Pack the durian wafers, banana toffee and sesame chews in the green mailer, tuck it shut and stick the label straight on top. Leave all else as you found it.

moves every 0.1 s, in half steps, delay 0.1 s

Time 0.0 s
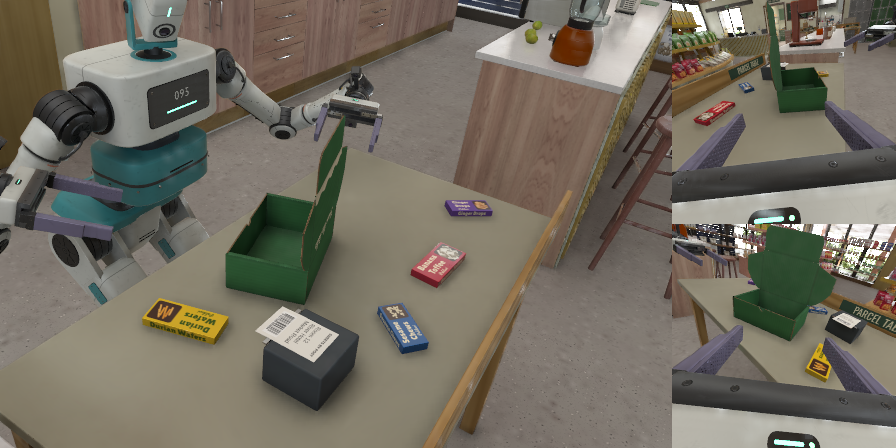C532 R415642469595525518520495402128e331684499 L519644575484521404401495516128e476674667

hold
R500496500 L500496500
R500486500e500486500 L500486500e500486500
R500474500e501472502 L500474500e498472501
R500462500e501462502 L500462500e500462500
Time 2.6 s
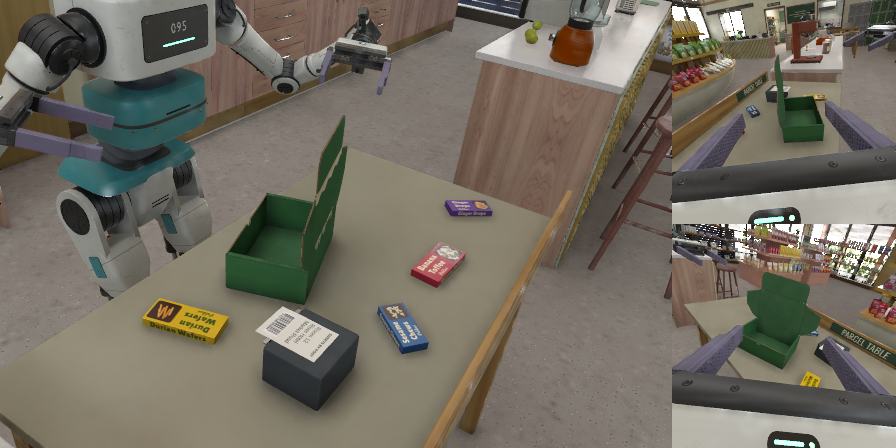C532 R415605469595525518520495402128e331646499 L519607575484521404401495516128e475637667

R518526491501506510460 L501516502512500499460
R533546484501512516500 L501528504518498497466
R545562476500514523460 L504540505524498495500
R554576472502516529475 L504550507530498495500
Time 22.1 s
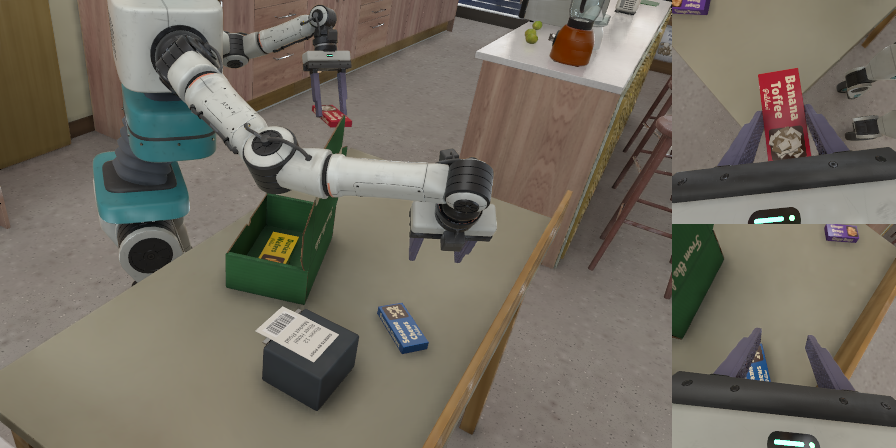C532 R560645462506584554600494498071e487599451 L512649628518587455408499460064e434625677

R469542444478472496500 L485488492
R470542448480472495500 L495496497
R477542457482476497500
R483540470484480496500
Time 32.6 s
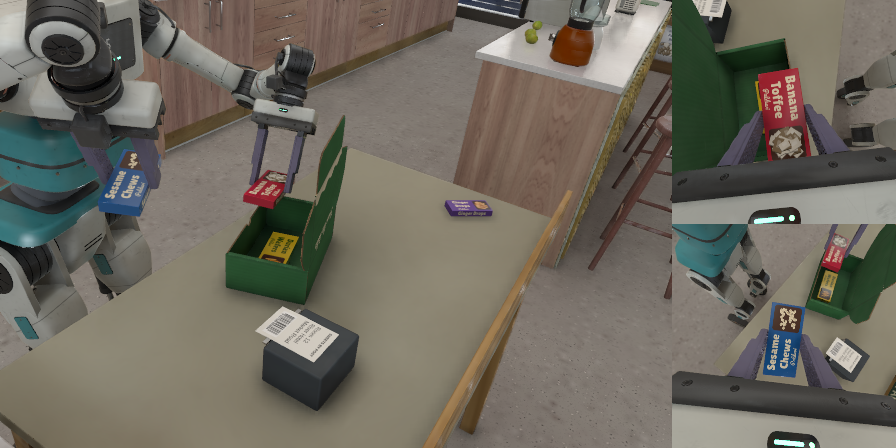C532 R441595420501587549600500499051e375573393 L480645509487586451403500525064e458625600

hold
hold
R498498501
hold
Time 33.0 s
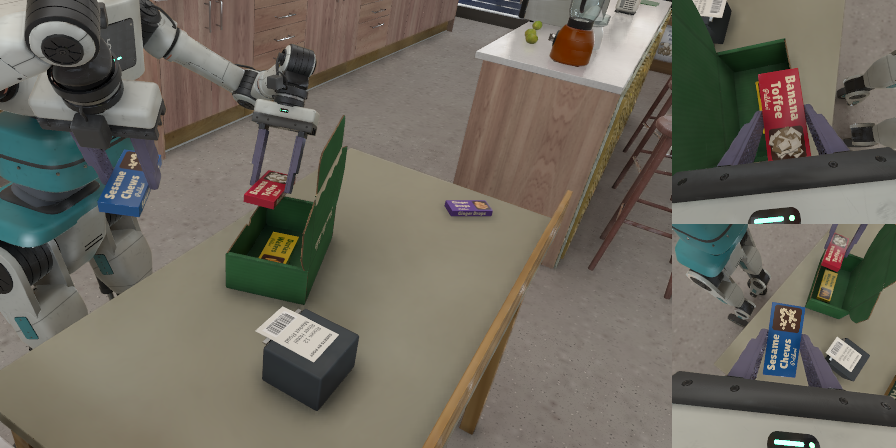C532 R441595420500587549600500499051e375573393 L480645509487586451403500525064e459625600

hold
L503508495
L505516488501502498500
L507524481503502497500
L508526479503500497500
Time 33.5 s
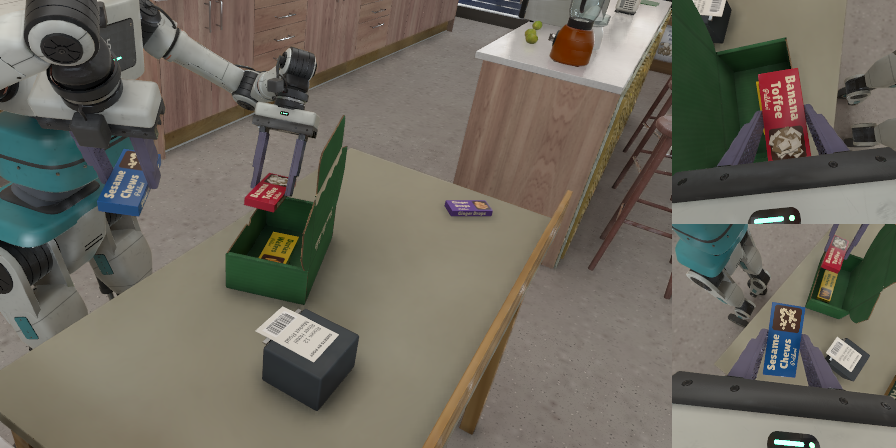C532 R441595420500587549600500499051e375573393 L481646509487586451403500525064e459626599

L509524481501500498500
L506516486501500498500
L503508495
hold
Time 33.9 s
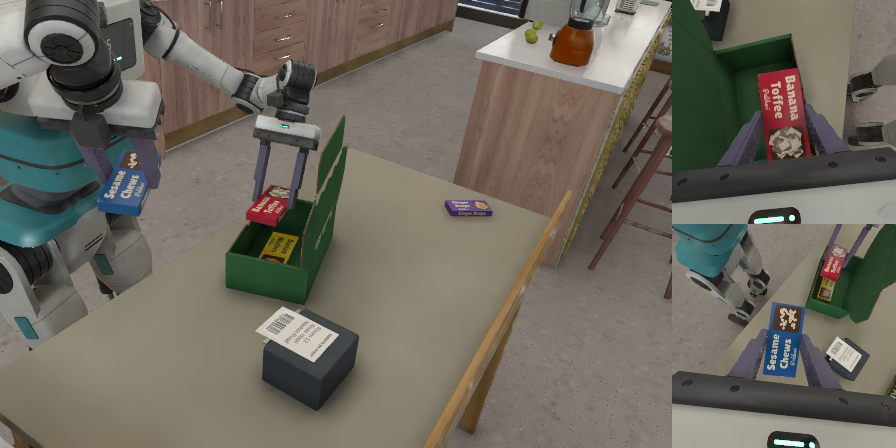C532 R441595420500587549600500499051e375573393 L482652504489588453403502526064e459627596

hold
hold
L503510491
L510520478501500498500
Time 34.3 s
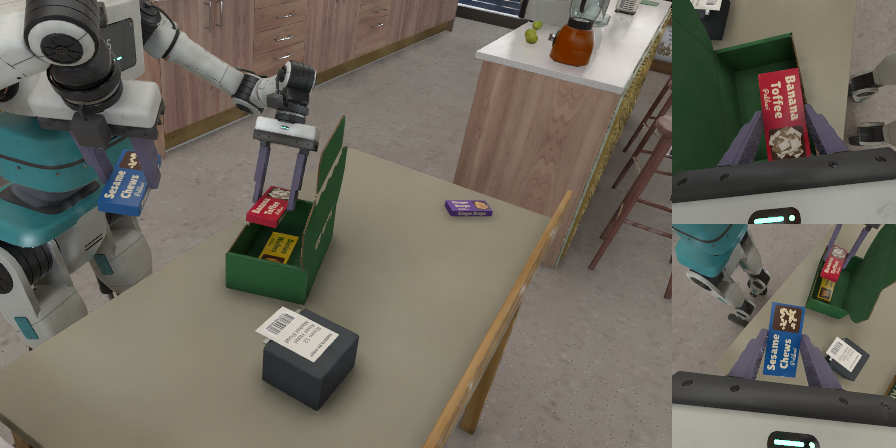C532 R441595420500587549600500499051e375573393 L483652504489588453403502526064e459627596

L518522461505496496500
L523520451506492498500
L518540461506492498500
L509562481504494499500
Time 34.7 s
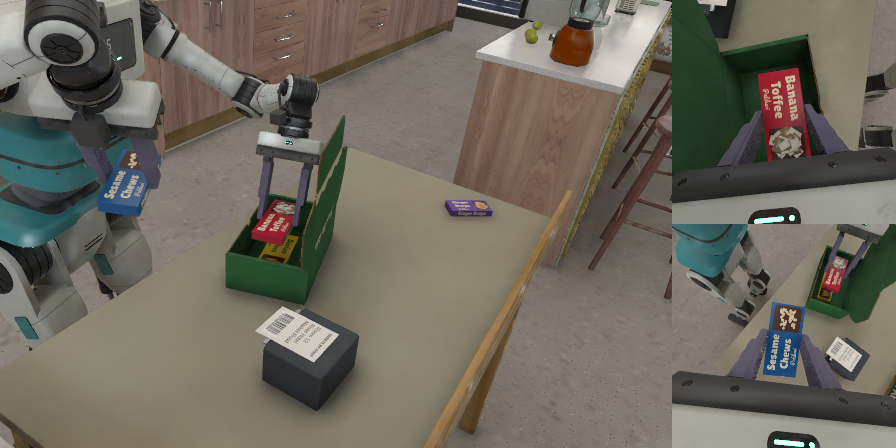C532 R441595420500587549600500499051e375573393 L486658495492589456403502522064e460626588

L502560493
L501544498
L502530499
L500524500500500500520
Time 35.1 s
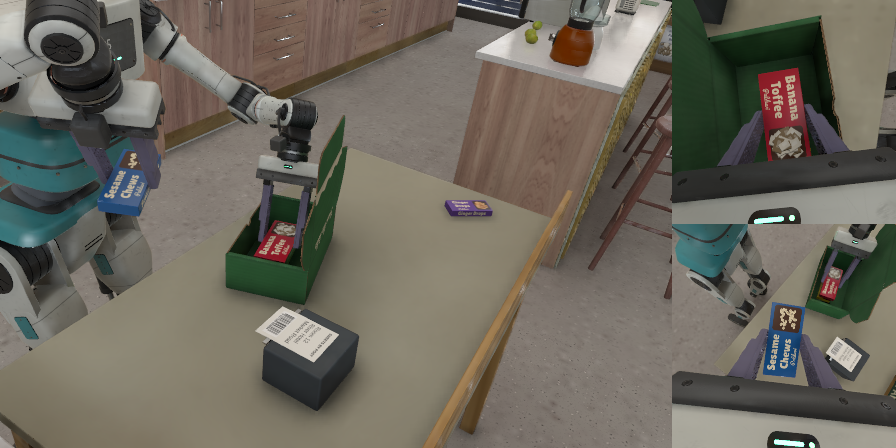C532 R441595420500587549600500499051e375573393 L487669494493590457402502521064e458630586

L501514502
hold
hold
hold
